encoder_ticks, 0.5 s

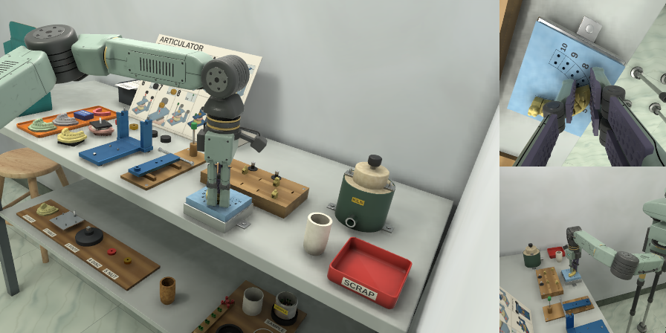R joints -8 107 85 104 73 89 -15, 565 -352 59, 1 -2 -100, -99 -15 -1, 15. Torso joints 614. Base. Camera -88 -561 461, 88 20 -43, 27 -96 10
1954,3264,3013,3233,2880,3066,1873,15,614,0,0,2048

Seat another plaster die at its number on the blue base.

1954,3263,3014,3233,2881,3065,1872,27,614,0,0,2048
